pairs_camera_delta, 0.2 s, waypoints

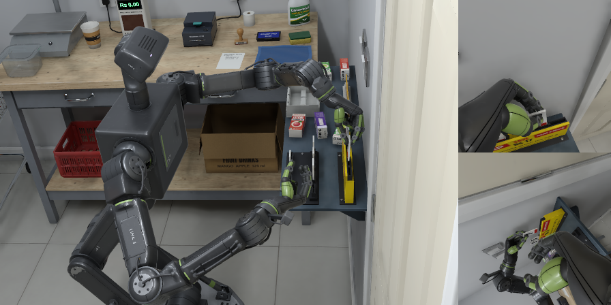R 180 41 1600, 18 -93 33, 76 35 55, 27, tips 15 26 125, 24 68 126, 7 67 126, -10 40 66, -21 39 59. L 343 -36 1733, 6 99 13, -99 5 9, 0, tips 15 -38 124, 24 -52 125, 7 -53 125, -10 -42 56, -22 -42 51. Base. Camera 1188, -10 -81 -58

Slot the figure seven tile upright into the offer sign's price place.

R: position x=+0 y=+0 z=+0 grip=+1 thumb thumb_x=+0 thumb_y=+0 thumb_z=+0 index index_x=+0 index_y=+0 index_z=+0 middle middle_x=+0 middle_y=+0 middle_z=+0 ring ring_x=+0 ring_y=+0 ring_z=+0 little little_x=+1 little_y=+0 little_z=+0 | L: position x=+0 y=+0 z=+0 rotation rx=-0.1 ry=-0.2 rz=-0.2 thumb thumb_x=+1 thumb_y=-11 thumb_z=-4 index index_x=-1 index_y=+5 index_z=-3 middle middle_x=-1 middle_y=+6 middle_z=-3 ring ring_x=+0 ring_y=+0 ring_z=+1 little little_x=+1 little_y=+0 little_z=+1 | base forward=+0 left=+0 turn_left=+0.0
